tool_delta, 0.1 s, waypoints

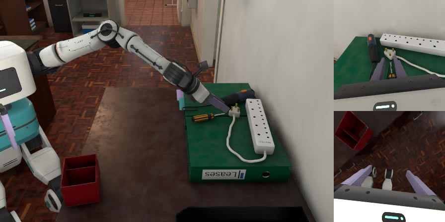R -487 516 563, 0 100 0, -71 0 -71, 128. L 212 578 909, 73 64 23, 30 0 -95, 30. Camera 1445, 0 55 83, 100 1 0

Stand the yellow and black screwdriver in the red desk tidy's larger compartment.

R500500500 L483501524500500500500
